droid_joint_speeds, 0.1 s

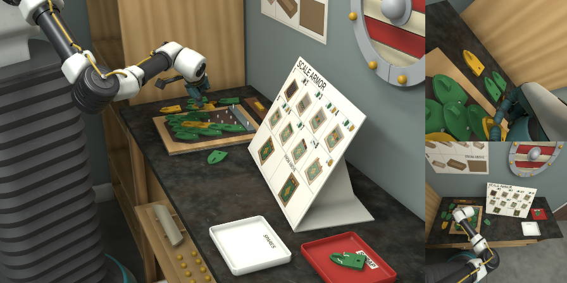R joints -9 48 110 70 -54 -58, 419 -345 66, 32 -7 -94, 48 87 9, 0, tips 18 37 106, 19 54 108, 7 45 63, -10 43 56, -22 42 51. Torso joints 456. Base. Camera -674 -1574 748, 61 66 -44, 72 -69 -4

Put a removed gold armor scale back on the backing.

[-0.12, -0.08, -0.11, -0.07, 0.05, -0.09, 1.00, 0.000, 0.000, 0.000, 0.000, 0.000, 0.000, 0.000, 0.000, 0.000, 0.000, 0.000, 0.000, 0.000, 0.000, 0.000, 0.000, 0.000, 0.000, 0.00]
